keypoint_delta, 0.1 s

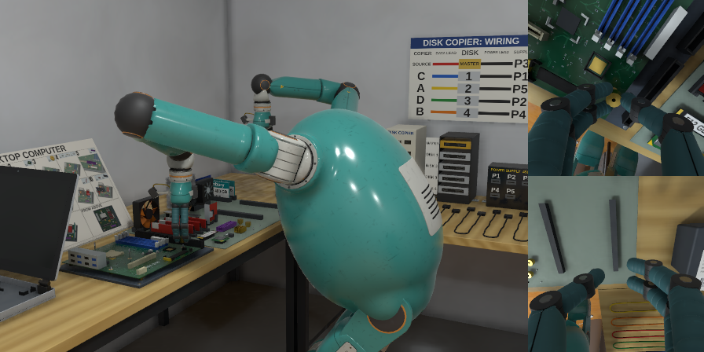R -7 320 2000, 0 100 0, 47 0 88, 24, tips 0 -21 146, 12 20 147, -12 20 147. L -220 452 1508, -1 100 0, -2 0 100, 7, tips 0 13 145, 12 -12 147, -12 -11 147. Base. Camera 500, 0 19 98, 100 1 0

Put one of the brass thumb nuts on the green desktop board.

R500500500498500496503500504t500500500i500500500m500500500 L503502498498500496498500510t500489496i500509496m500510496
